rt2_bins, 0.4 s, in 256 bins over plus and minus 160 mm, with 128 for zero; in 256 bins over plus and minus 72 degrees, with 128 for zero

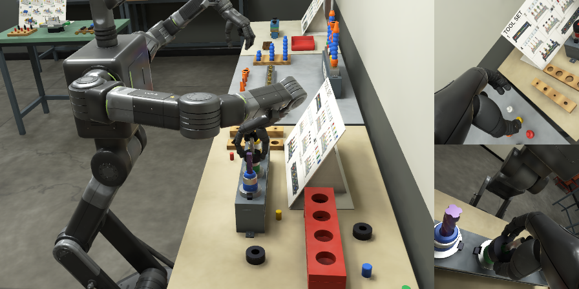R 421 -101 170, -2 0 -100, -97 22 2, 45, tips 15 16 125, 24 76 125, 7 76 125, -10 40 66, -22 39 59. L 333 450 342, 0 0 -100, -94 34 0, 57, tips 15 -11 124, 24 -83 126, 6 -83 125, -10 -40 66, -22 -40 59. Base. Camera 531 -1297 832, -16 87 -46, 99 14 -7

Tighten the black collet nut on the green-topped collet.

0 129 128 127 126 127 58 184 130 149 122 127 119 126 127 120 125 128 128 126 129 129 126 128 128 128 128 128 128 104 128 128 128 128 128 128 128 128 128 128 128 128 128 128 128 128 128 128
